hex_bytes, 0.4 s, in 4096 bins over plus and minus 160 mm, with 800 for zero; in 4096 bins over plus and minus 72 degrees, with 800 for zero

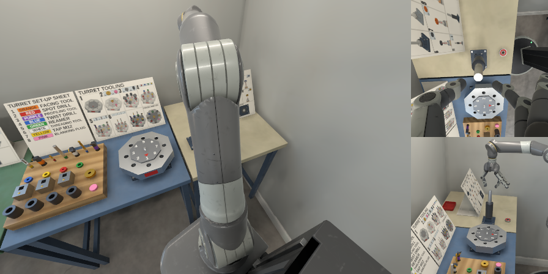R -43 414 655, 0 100 0, 29 0 -96, 56, tips 0 -41 176, 30 123 158, 0 38 178, -30 123 159. Base. Head -37 46. Camera 1584, 0 72 69, 100 0 0

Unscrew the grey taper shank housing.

80A7DA993800800800B488008478018008008008007B27FF8007F1805800800800800800
